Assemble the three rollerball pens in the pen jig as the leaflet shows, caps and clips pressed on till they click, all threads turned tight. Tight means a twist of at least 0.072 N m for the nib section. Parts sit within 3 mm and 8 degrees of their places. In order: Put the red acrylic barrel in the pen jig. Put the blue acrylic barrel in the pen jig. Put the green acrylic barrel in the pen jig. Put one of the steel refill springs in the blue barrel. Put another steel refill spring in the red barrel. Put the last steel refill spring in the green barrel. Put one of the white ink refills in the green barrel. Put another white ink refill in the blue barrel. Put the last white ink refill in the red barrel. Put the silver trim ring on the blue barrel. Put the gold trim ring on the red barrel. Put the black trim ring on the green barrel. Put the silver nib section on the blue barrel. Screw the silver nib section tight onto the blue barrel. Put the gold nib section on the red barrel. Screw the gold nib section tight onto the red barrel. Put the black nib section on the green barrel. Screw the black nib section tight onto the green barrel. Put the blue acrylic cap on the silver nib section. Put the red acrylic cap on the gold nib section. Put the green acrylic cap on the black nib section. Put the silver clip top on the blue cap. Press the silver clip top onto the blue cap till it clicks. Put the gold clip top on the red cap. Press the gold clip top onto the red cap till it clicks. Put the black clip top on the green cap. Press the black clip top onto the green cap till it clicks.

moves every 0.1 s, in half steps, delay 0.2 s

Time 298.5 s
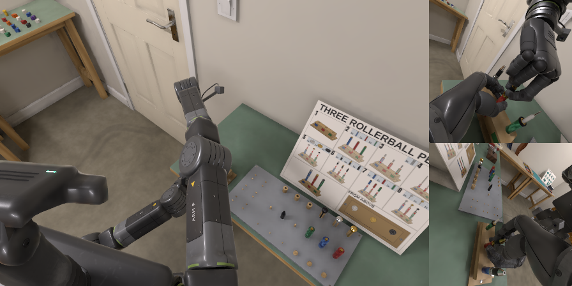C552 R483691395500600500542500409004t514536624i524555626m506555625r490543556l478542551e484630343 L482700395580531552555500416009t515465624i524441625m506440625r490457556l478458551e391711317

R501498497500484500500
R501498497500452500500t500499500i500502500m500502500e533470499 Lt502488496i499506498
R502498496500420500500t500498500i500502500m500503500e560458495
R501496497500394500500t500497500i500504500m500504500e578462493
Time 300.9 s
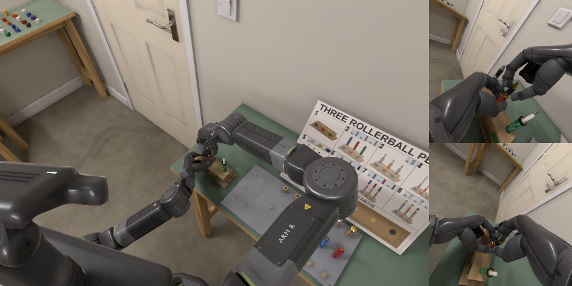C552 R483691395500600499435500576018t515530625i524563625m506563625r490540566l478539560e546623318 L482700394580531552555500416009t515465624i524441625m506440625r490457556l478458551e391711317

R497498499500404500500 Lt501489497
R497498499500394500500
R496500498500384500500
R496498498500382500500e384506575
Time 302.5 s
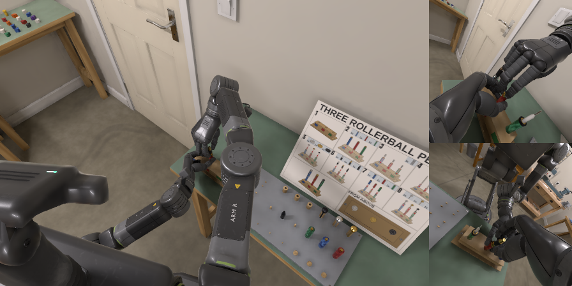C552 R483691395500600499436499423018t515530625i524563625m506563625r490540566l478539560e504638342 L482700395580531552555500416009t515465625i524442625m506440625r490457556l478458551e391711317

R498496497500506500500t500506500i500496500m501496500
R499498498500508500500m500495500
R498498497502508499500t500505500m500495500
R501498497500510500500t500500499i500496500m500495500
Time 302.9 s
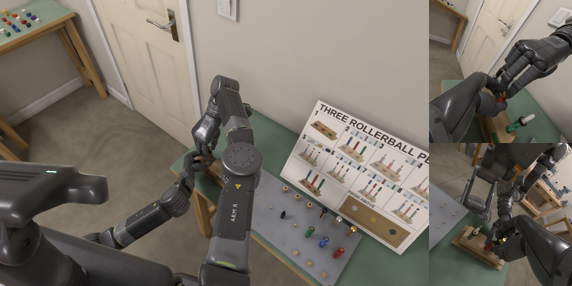C552 R483690395500600499435499424015t515532625i524563625m507562625r490540566l478539560e505638342 L482700395580531552555500416009t515465625i524442625m506440625r490457556l478458551e391711317

R499498496500518500500i500496500m500495500
R499500498500552500500m500497500e573500476
R501498497502588499500i500496500m500501500
R503496498500610500500t501501500i499500500m500499499
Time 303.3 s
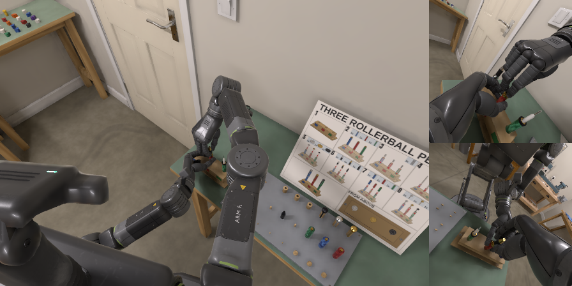C552 R483691395500600499429499429008t515533624i524557625m507556626r490540566l478539560e508638341 L482700394580531552555500416009t515465625i524442625m506440625r490457556l478458551e391711317

R502496496500616500500t501506499i499498499m500496498r500500499l500500499e626498428
R499496498501616502500t501510497i499497498m499493497r500500497l501500497
R499496498503614501500t501511497i499495498e588472434
R497496499503604501500m499494498r500500497e565458446
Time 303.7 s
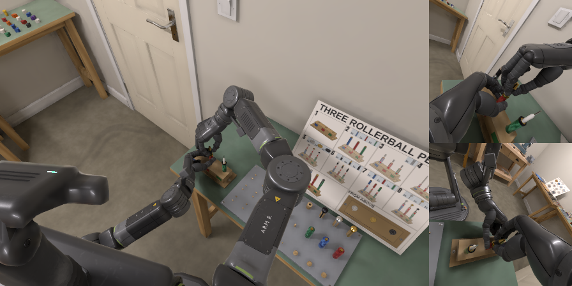C552 R483691395501600499401501486007t515534624i524556625m507556625r490540566l478539560e532638331 L483700394580531552555500416009t515465625i524442625m506440625r490457556l478458551e391711317

R497496499501596502500r500500497l501500498e544440458
R497496499501586502500l500500498
R498496497501578502500r500500497l500500498
R498496497500574500500r500500497l500500498
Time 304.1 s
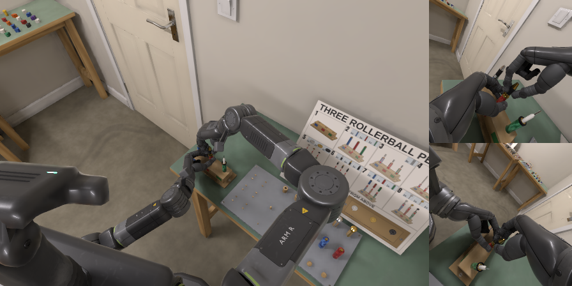C552 R483691395501600499415501553004t514535624i524556625m506554625r490540562l479539557e545631320 L482700394580531552555500416009t515465625i524442625m506440625r490457556l478458551e391711317

R496496498500572500500e491460501
R496496498500576500500r500501498l500501498
R497496499500580500500
R497496499500586500500
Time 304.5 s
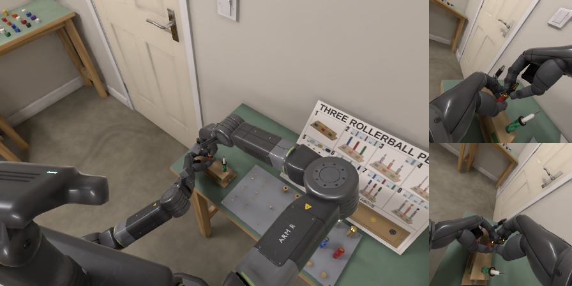C552 R483691395500600499451501587004t514535624i524556625m506554625r490540559l479540554e545620318 L483700394580531552555500416009t515465625i524442625m506440625r490457556l478458551e391711317

R496496501499598498500r500501498l500501498
R497496499501610497500
R497496499501614497500e425496556
R497496499501616497500t501510497r499502499
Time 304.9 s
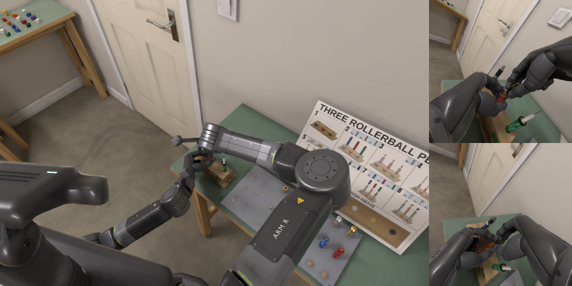C552 R483691395499600499505501600004t514535624i524556625m506554625r490541557l478541552e541618322 L483700394580531552555500416009t515465625i524442625m506440625r490457556l478458551e391711317

R497496499499618498500e408504556
R496498498499618498500
R498496497499616498500
R498496497497618499500 Lt500489496i499507498m500506498
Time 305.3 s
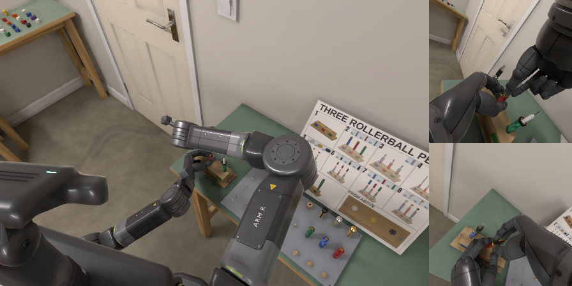C552 R483691395500600500572500569004t514535624i524555625m506554625r490543556l478541551e526619333 L482700395579531552555500416009t515465625i524441625m506440625r490457556l478458551e391711317

R498496497497616499500e417534530
R498498497497618499500
R498498497497618499500
R498500494498612501500e422528517
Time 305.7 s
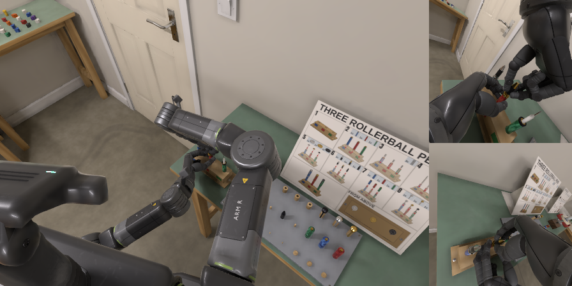C552 R483691395500600500600500500004t514535624i524555625m506554625r490543556l478541551e510625340 L482700395580531552555500416009t515465624i524441626m506440626r490457556l478458551e391711317

R498498494498596501500e427508511
R499496496500580500500e432496508
R499498496500568500500e434500506
R499496498500546500500
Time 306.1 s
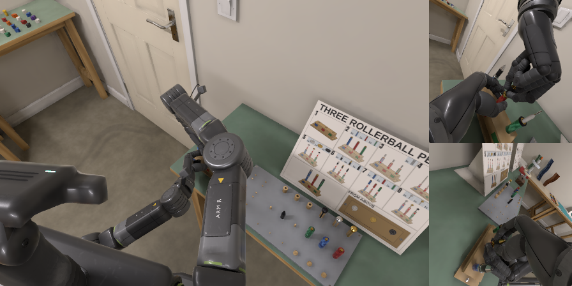C552 R483691395500600500575500433004t514535624i524555625m506554625r490543556l478541551e496629343 L482700395580531552555500416009t515465624i524442626m506440626r490457556l478458551e391711317

R499494498500522500500
hold
hold
hold
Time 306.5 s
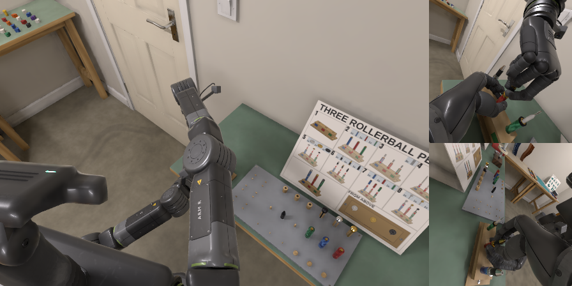C552 R483691395500600499549499413004t513535624i524555625m506554626r490543556l478541551e486630343 L482700395580531552555500416009t515465624i524442626m506440626r490457556l478458551e391711317

hold
R499498498500496500500t501506498i499498499m500497498 Lt500493498i499504498m500504498
R501498497500494500500t500501500i500499500m500499500 Lt500499500i500501500m500501500
R501496497500490500500t500499500i500501500m500501500 Lt500501500i500499500m500499500
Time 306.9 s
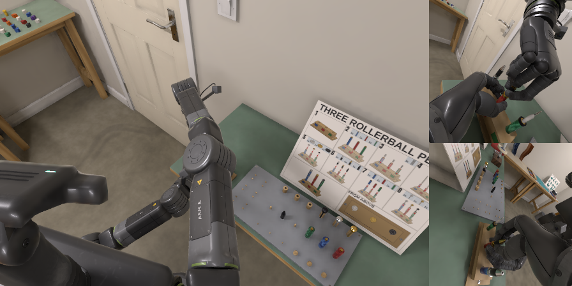C552 R483691395500600499549499413004t513535624i524555625m506554626r490543556l478541551e486630343 L482700395580531552555500416009t515465624i524442626m506440626r490457556l478458551e391711317

R501496497501482502500t500498500i500502500m500501500 Lt500502500i500499500m500498500
R501498497501450502500t500498500i500503500m500502500e543480499 Lt500502500i500498500m500498500
R499498496500414500500t500498500i500503500m500503500e568480497 Lt500502500i500497500m500497500
R501498497500390500500t501494500i500506500m500510499r500498502l500499501e586492492 Lt500504500i500494500m500496500r500502502l500501502
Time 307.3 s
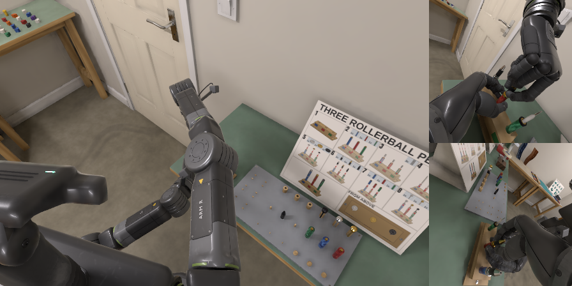C552 R483691395500600499557499418008t513533624i524557625m506556626r490543556l478541551e488629343 L482700394580531552555500416013t515467624i525440626m506438626r490457556l478458551e391711317

R499496498501384502500t502496500i500506500r500499504l500499503e590498487 Li499496500m500498500r500501504l500501503
R500496500501384502500r500497505l501497504 L502498499r500503505l501502506
R499496498501386502500r500499506l501499505 L500502500r500501506l501501503
R499498498500386500500r500500504 Lr500500504l501502504
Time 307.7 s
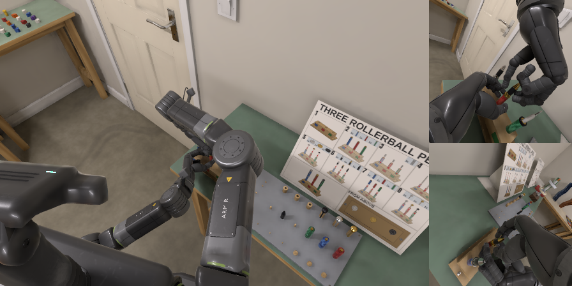C552 R483691395500600499597500475020t514528624i524563625m506565625r490541558l478540553e503626342 L482700394580531552555500416021t515471624i524435626m506434626r490459559l478459553e391712317

R498498497500384500500i500501500r500500504l500500503 Lm500500499r500500504l501501503
R499498498500384500500 Lr500500502
R501498497501386502500r500500502l500500502 Lr500500502l500500502
R501498497501386502500r500500502e589490446
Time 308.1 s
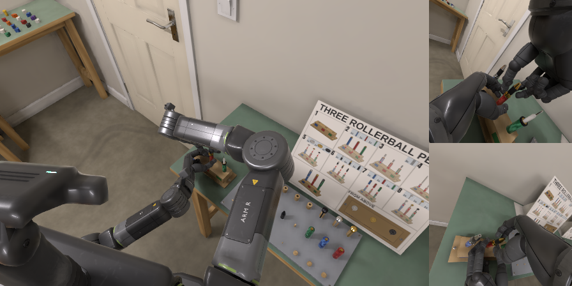C552 R483690395500600499587500549022t515528624i524565625m506566625r490540564l478539558e518621337 L482701395580531552555500416021t515471624i524435626m506435625r490460564l479461558e391712317

R501498497500384500500l501500501 Lr500500501
R499498498500384500500e575500444
R499498498498386501500 Le495494503
R499498498499400503500
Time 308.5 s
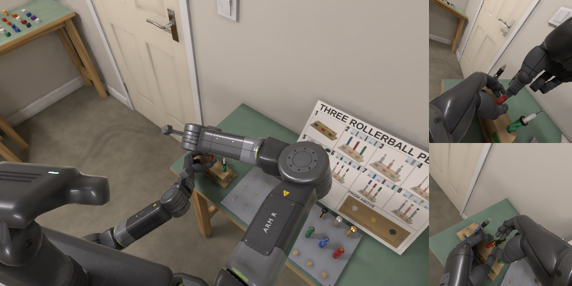C552 R483690395501600499528500596022t515528624i524565625m506566625r490540566l479539559e535619327 L482701395580531552555500416022t515471624i524435626m506435625r490460566l478461559e391712317

R500496500499414503500
R500502500499428503500
R501504502501452502500
R500510500501478502500
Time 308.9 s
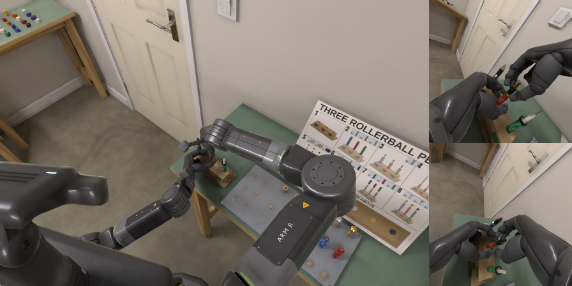C552 R483690394501600499464501593022t515528624i524565625m506566625r490540566l479539559e545620319 L482701395580531552555500416022t515471624i524435626m506435625r490460566l478461560e390711318

R499508498
hold
hold
hold
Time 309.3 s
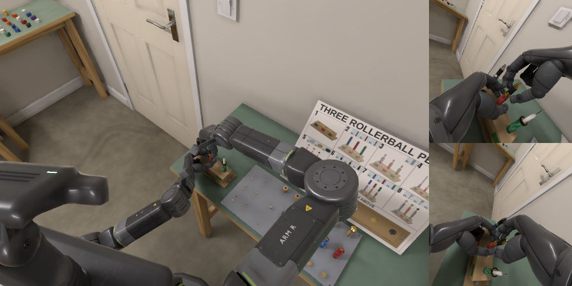C552 R483692395500600500450500587022t515528624i524565625m506566625r490540566l479539559e546623318 L482701395580531552555500416022t515471624i524435626m506435625r490460566l478461560e390711318

hold
hold
R497498499
hold
R497498499
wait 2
Lt500495500i500506499m500504500
hold
Lt500495500i500506500m500505500
Lt500495500i500504500m500505500
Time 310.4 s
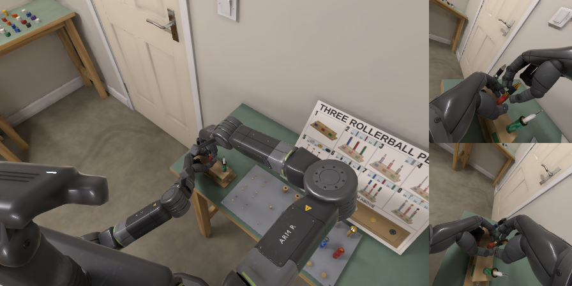C552 R483692395500600499450501587022t515528624i524565625m506566625r490540566l479539559e546623318 L482701395580531552555500416020t515470624i524436626m506435625r490460566l478461560e390711318

Lt500501500i500499500m500505500
Lt501494498i499503499m500502499
Lt502483494i498508497m499506497r500500498l501500498
Lt503472489i498514495m499511494r500500497
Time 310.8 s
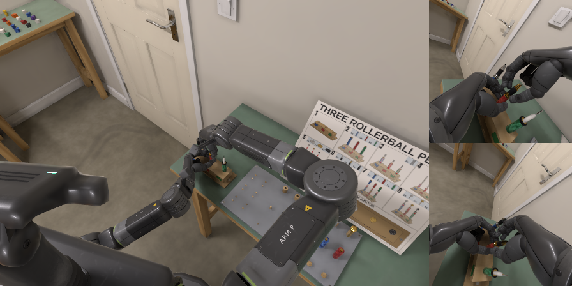C552 R483692395500600499450501587022t515528624i524565625m506566625r490540566l479539559e546623318 L482701395580531552555500416012t515467625i524441626m506440626r490460566l478461560e390711318

Lt503471487i498515494m499513493l501500497
Lt503472488r500500497
Lr500500497l501500497
hold
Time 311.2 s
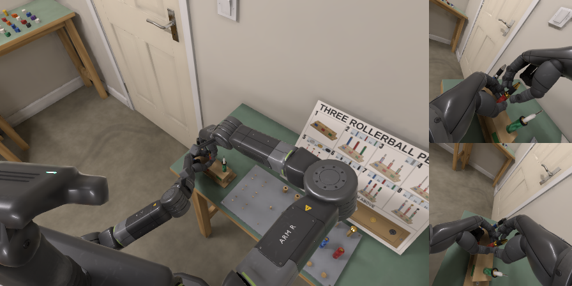C552 R483692395500600499450501587022t515528624i524565625m506566625r490540566l479539559e546623318 L482701395580531552555500416009t515465624i524441625m506441625r490460563l479461557e390711318

Lr500500497l500500498
Ll500500498
hold
Rt500502500i500499500m501498500 Lr500499498l500499498
R501498502t500504500i500497500m501496500e498496501
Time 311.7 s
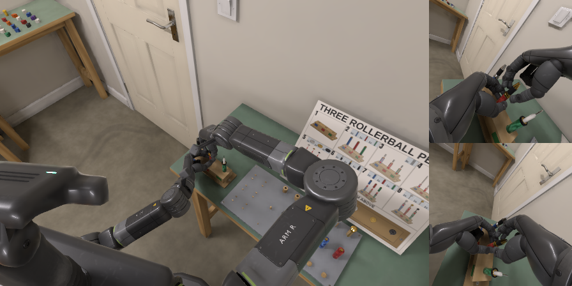C552 R483692395500600499450501587022t515528624i524565625m506566625r490540566l479539559e546623318 L482701395580531552555500416009t515465624i525442625m506441625r490460559l479461554e390711318

R504498502e498496501
Rt500504500i500497500m500496500e498496501 Li496515494r500499498l500499499
R500498500t500503500i500496500m500496500
Rt500503500m500496500
Rt500503500i500496500m500495500 Lr499498499l500499499
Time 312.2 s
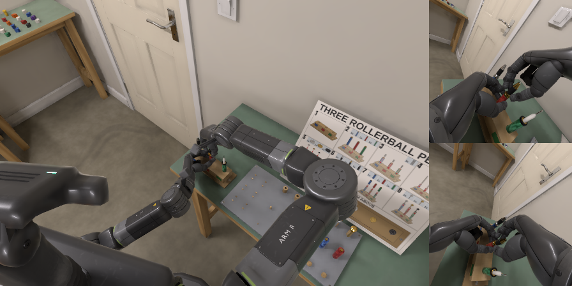C552 R483692395500600499450501587015t515532624i524562625m507562625r490540566l479539559e546622318 L482701395580531552555500416009t515465624i524442625m506441625r490459557l479460552e390711318

Rt500501500i500496500m500495500
R497498499502506499500t500498500i500496500m500495500
R499498498500528500500i500496500m499500500e500500500
R499498498500556500500t501504499i499500500m499499499
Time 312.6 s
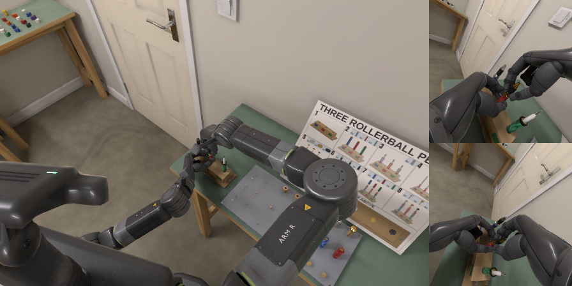C552 R484692395500600499450501587008t515534624i524558625m507557625r490540566l479539559e546622318 L482701395580531552555500416009t515465624i523441625m506441625r490457556l478458551e390711318

R498498497500576500500t501513497i499497499m499496498r500500498l500500498
R497498499502592499500t502519494i498493497m500492496r500500497
R496498501502604499500t502519493i498491496m500491495l501500497
R497498502500612500500i498490496m499490496r500500497e435500554
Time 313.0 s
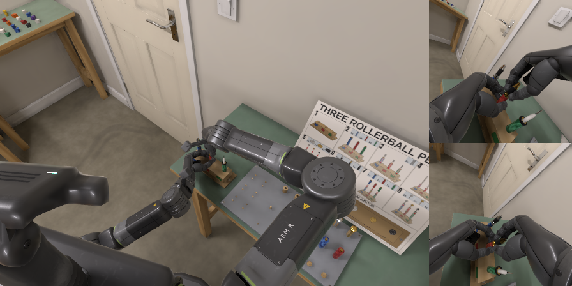C552 R484692395500600499478501598006t515535624i524557625m506555625r490540566l479539559e545622320 L483701395580531552555500416009t515465624i523442625m506441624r490457556l478458550e390711318

R497498499500612500500m499490495r500500497l501501497
R497496499499612498500t505518494e418504557
R499496498499612498500t507518494r500500497l500500498
R497496499499614498500l500500498e409514548
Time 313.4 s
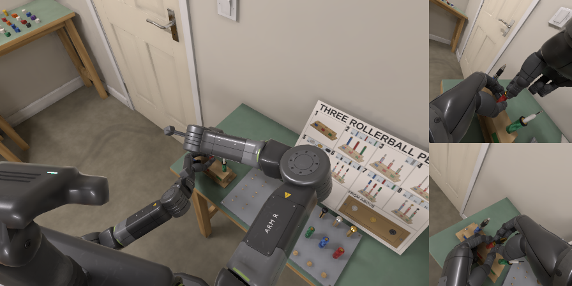C552 R484693395499600500547500588002t512537623i524555625m506554625r490540562l479539556e534622328 L482701395580531552555500416009t515465624i523441625m506441625r490457556l478458550e390712318

R498498497499614498500r500501497l500500498
R496498498499612498500
R498500497498604501500t510518493i498494497m499489494r500501498l500501498
R499498498498568501500
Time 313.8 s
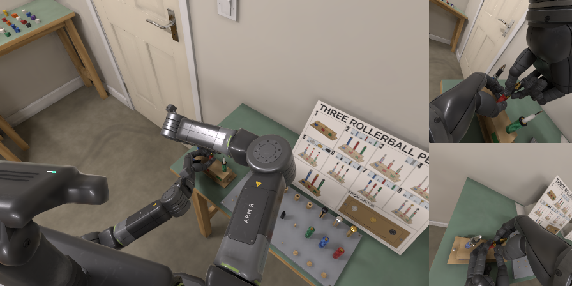C552 R484692396500600501594500533002t510537623i524553624m506555625r490540559l479540553e518625337 L483701395580531552554500416009t514464624i523441625m506440625r490457556l478458550e390711318

Rt513518494i498495498m499488494r500501498
hold
hold
Rt512517494i498493497m500490495r499501500l500501500 Lt504475490
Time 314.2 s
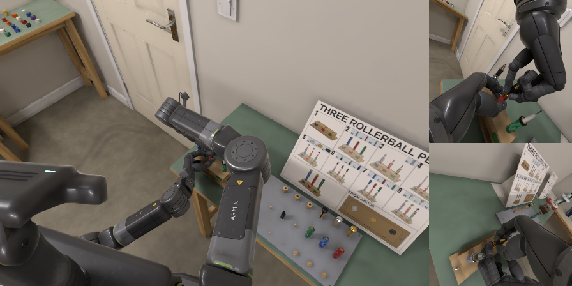C552 R483692395500600500599500486001t509538623i524554624m506555625r490541557l478541551e508630341 L483701395580531552554500416008t514464624i523441625m506440625r490457556l478458550e390711318

R500496500502498499500t506508497i499496498m500497498r500501500 Lt502488496i499508497m500507497
R500498500502496499500t499499500i500498500m500506503r500499500l500499500 Lt499500500i500501500m500501500
R502498499500492500500t499498500i500499499m500507503r500499500l500499500 Lt500501500i500499500m500499500
R501498497498482501500t499497500i499500499m500507502e512488497 Lt499501500i500499500m500498500
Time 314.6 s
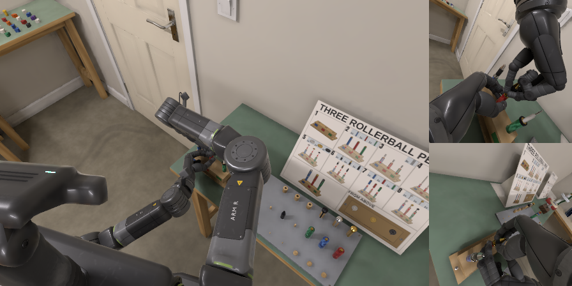C552 R483692395500600500599500486000t511538623i524556625m506549622r490542556l478541551e508630341 L483701395580531552554500416009t514464624i523441626m506440625r490457556l478458550e390711318

R501498497500450500500t500497500i499501499m500507502 Lt500501499i499498499m500498499
R499498498500414500500t500497500i499502500m500506501 Lt500503500i499497500m500497500
R499496498500392500500t503492501i500508501m500509501r500500502l500500503e578470468 Lt500505500i500496500m500497500r500501502l500501501
R501498497500388500500t504494501r500499506l501499503 Lt500505500r500502506l501502505
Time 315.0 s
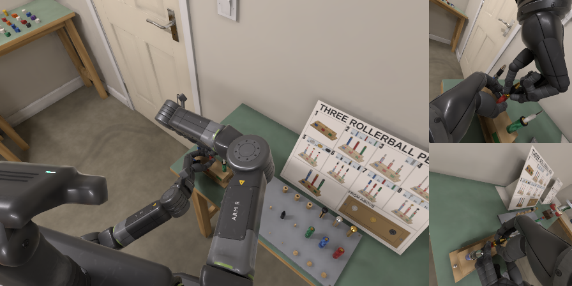C552 R483692395500600500600500501007t509535623i524557624m505556625r490541556l478540551e511628340 L482701395580531552555500416014t514467624i523438626m506438625r490457556l478458550e390711318

R501498497501386502500t504496501m501505500r500499505l501499506e585474454 Lt501503500r500502504l500502504
R499498498501386502500t503499500 Lr501503504l501501506
R499496498500386500500t502500500r500500502l500500504 Lr500501505
R499498498500394500500r500500502e573500447 Ll501501504
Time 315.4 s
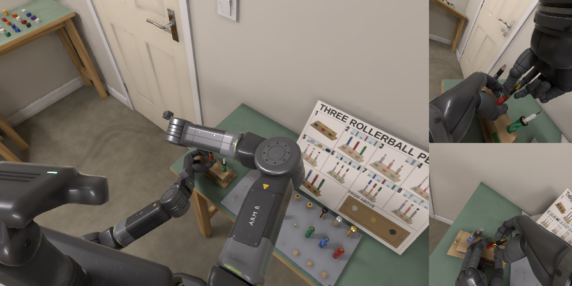C552 R484693395501600500574500567021t513528624i524565625m506565626r490540561l478539555e526623333 L482701395580531552555500416022t514472624i523434626m506435625r490459560l478460554e390712318

R499496498501430502500r500500502l500500502 Ll500500502
R500496500501468502500r500500502 Lr500500502
Rr500500502 Lr500500501l500500501
Rr500500502
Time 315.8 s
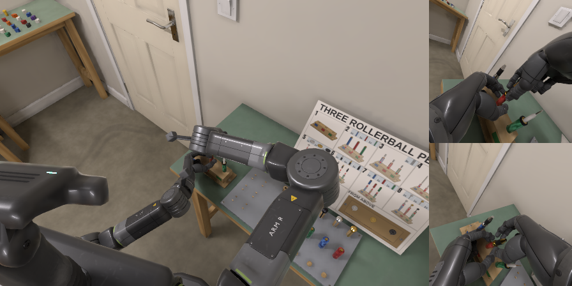C552 R484692395501600500516500599021t515528624i524565625m506565625r490540564l478539559e540622324 L482701395580531552555500416022t515472624i523434626m506435625r490460565l479461559e390711318

hold
hold
Lt500496501i500506500m500505500
hold
Lt500496500i500507499m500505500
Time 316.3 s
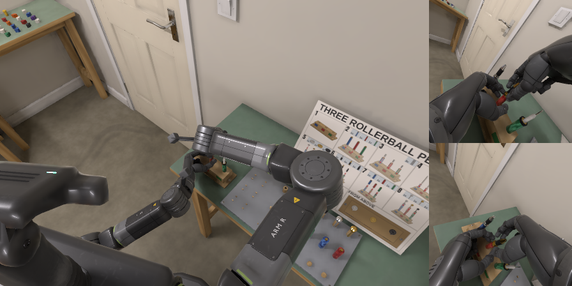C552 R484692395500600500513500599021t515528624i524565625m506565625r490540566l478539559e541622323 L482701395580531552555500416022t515472624i523434626m506435625r490460566l478461560e390711318

Lt500494500i500507500m500505500
Li500506500m500505500
Lt500495499i500502499m500502499
Lt502484494i498507496m500507496r500499498l501500498
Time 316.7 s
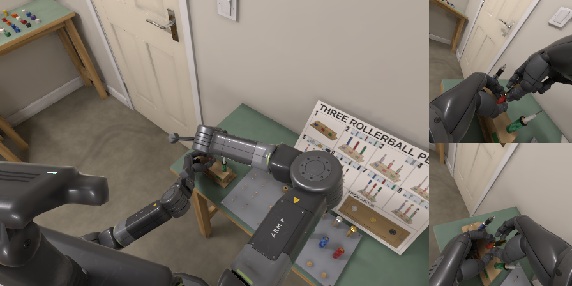C552 R484692395500600500513500599021t515528624i524565625m506565625r490540566l478539559e541622323 L482701395580531552555500416012t515468625i524441626m506440626r490460566l478461560e390711318

Lt503473488i497511494m499511493r500500497
Lt503471487i497513494m499513493l501500497
L499498498i498515494m499514493r500500497
Lr500500497l501500497
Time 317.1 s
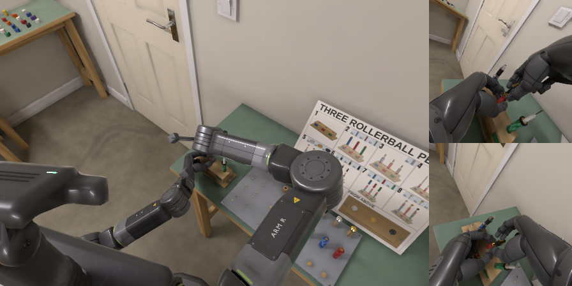C552 R484692395500600500513500599021t515528624i524565625m506565625r490540566l478539559e541622323 L482701395580531552555500416009t515466624i523442625m506441625r490460564l479461558e390711318

hold
Lr500500497l500499498
Ll500500498
hold
